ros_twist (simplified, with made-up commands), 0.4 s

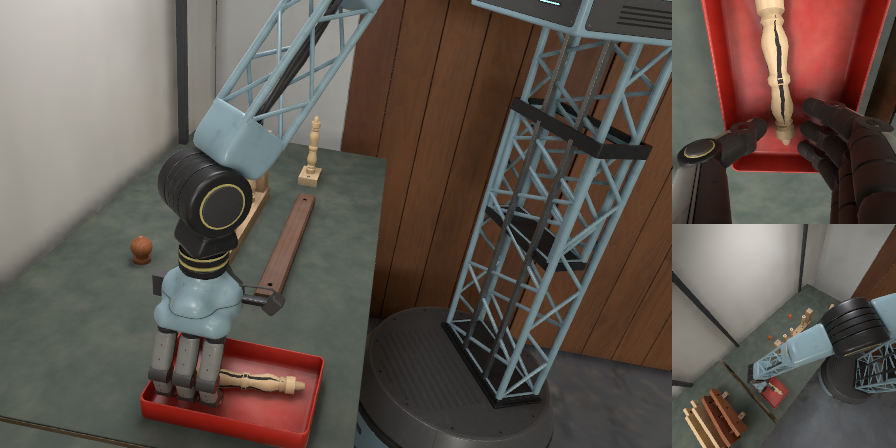R 752 426 28, 1 0 -100, 41 91 1, 40, tips 0 -33 176, 30 30 178, 0 30 178, -30 30 178. Camera 772 954 571, -28 -83 -49, -96 25 13

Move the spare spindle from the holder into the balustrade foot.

twist: {linear: {x: 0.000, y: 0.001, z: 0.105}, angular: {x: 0.00, y: 0.00, z: 0.01}}
gripper: {position: 0.040}
thumb: {thumb_x: 0.000, thumb_y: 0.000, thumb_z: 0.000}
index: {index_x: 0.000, index_y: 0.000, index_z: 0.000}
middle: {middle_x: 0.000, middle_y: 0.000, middle_z: 0.000}
ring: {ring_x: 0.000, ring_y: 0.000, ring_z: 0.000}
